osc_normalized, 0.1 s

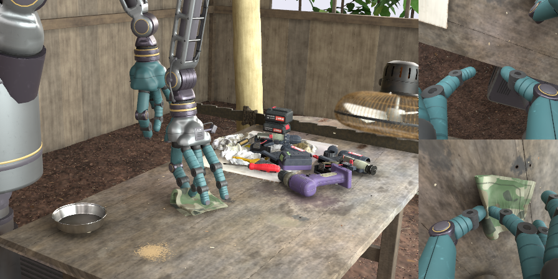R 366 -524 38, -5 -15 -99, -31 -94 15, 0, tips 0 -19 232, 37 124 232, 0 9 235, -37 124 232. L 467 -294 175, 4 -5 -100, -95 -31 -2, 56, tips 0 43 232, 37 -164 207, 0 -41 234, -37 -164 207. Camera -1033 -1492 718, 80 52 -29, 55 -84 2

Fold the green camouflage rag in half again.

[0.000, 0.000, 0.000, 0.000, 0.000, 0.000, 1.00, 0.000, -0.034, 0.017, 0.000, 0.021, -0.013, 0.000, 0.051, 0.031, 0.000, 0.025, -0.006, 0.000, 0.000, 0.000, 0.000, 0.000, 0.000, 0.45, 0.000, 0.000, 0.000, 0.000, 0.000, 0.000, 0.000, 0.000, 0.000, 0.000, 0.000, 0.000]
